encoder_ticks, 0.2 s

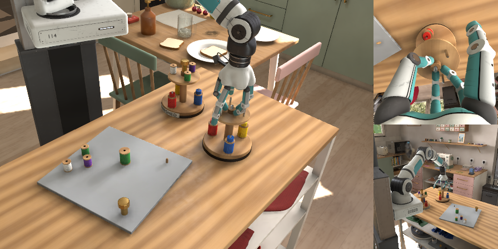R joints -32 55 66 0 59 -9, 640 356 146, 0 0 -100, 76 65 0, 22, tips 0 -20 146, 90 -29 145, 11 15 146, -11 15 146, -89 -29 145. Torso joints 724. Base. Camera 1370 -234 754, -69 41 -59, 48 88 5
1689,2671,2799,2047,2722,1947,22,0,-20,146,90,-29,145,11,15,146,-11,15,146,-89,-29,145,724,0,0,2048

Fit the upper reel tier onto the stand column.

1689,2671,2799,2047,2722,1947,30,0,-26,146,96,-31,141,15,19,146,-15,19,146,-95,-31,142,724,0,0,2048
